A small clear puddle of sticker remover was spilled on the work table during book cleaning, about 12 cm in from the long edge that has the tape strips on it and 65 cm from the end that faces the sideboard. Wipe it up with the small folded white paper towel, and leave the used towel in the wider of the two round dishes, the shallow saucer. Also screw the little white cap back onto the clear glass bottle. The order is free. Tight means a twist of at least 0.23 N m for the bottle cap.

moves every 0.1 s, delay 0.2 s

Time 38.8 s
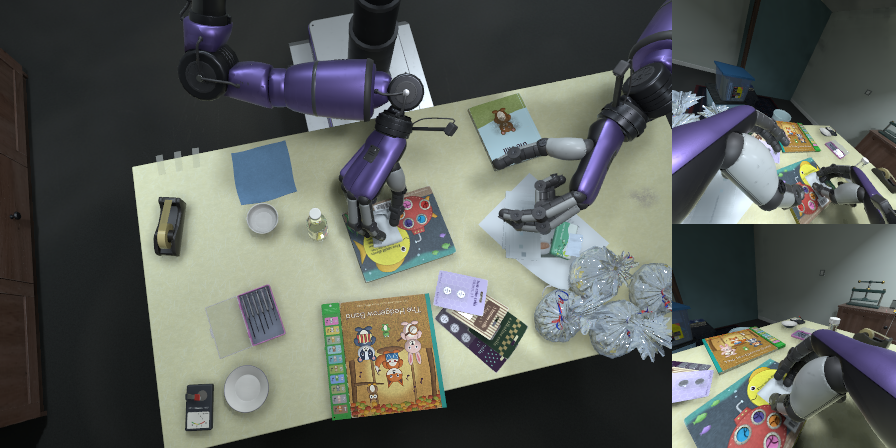C576 R533779318523581447422483440028t529554717i542609719m511609719r483570615l463568604e426730404 L598735328415553497496500600095t527478717i541357720m511357719r483430615l463432604e718700473

R500502501499500502500t497502500i500496500m500495500
R500502501499500502500t497503500i500496500m500494499
R500503502498500503500i500496500m500494499e509497495
Rt497503500i500496500m499494500
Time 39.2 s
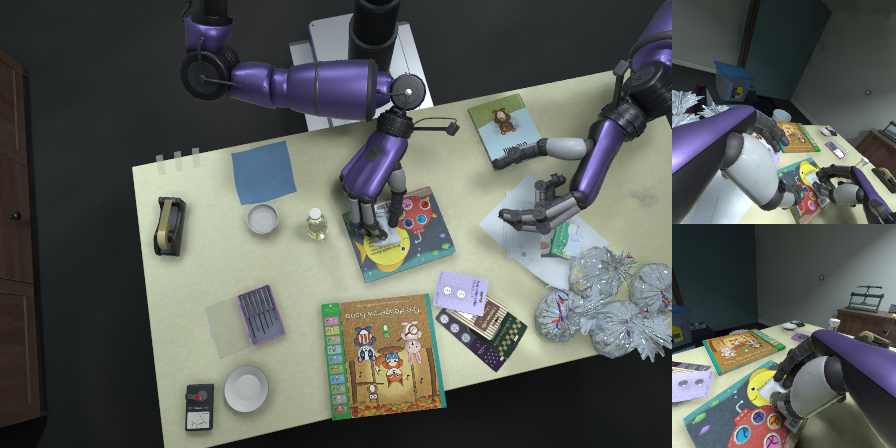C576 R533779318521581445422480440020t529557717i542604719m512604720r483570615l463568604e427730404 L598735328415553496496500600095t527478717i541357720m511357719r483430615l463432604e718700473

R500502501499500502500t497502500i500496500
R500502501499500502500t497502500i500495500m500495500
R500503501499500502500t498503501i500495500m500495500
Ri500495500m500494500
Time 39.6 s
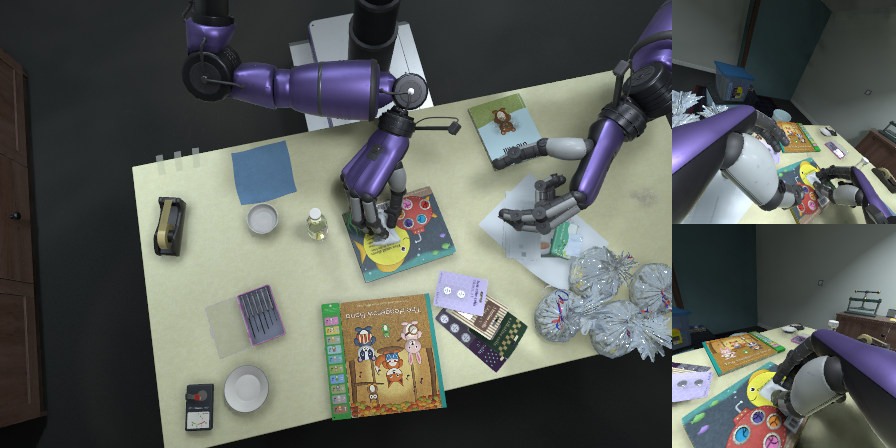C576 R533779318519580443423476441011t528561717i542599719m511598719r483570615l463568604e429729402 L598735328415553497496500600095t527478717i541357720m511357719r483430615l463432604e718700473

R500503501500500501500t499504500i500495500m500494500
Rt499506500i500495500m500494499
Ri500494500m500493499
Rt499505500i499495500
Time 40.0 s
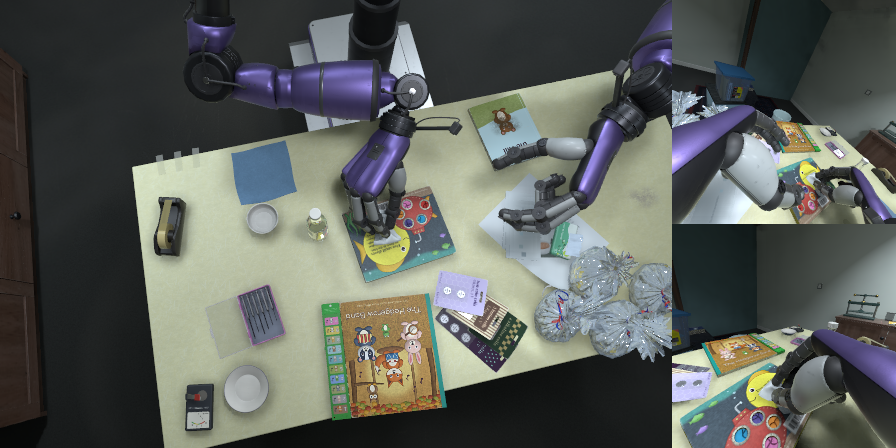C576 R533779318517580442423474441003t527564718i542594720m511594720r483570615l463568604e429729402 L598735328415553496496500600095t527478717i541357720m511357719r483430615l463432604e718700473

Rt499507499m499494499
hold
R501503502t500503499i500498499m499496498
R501495502t501512496i499494498m499491496r500501498l500501498
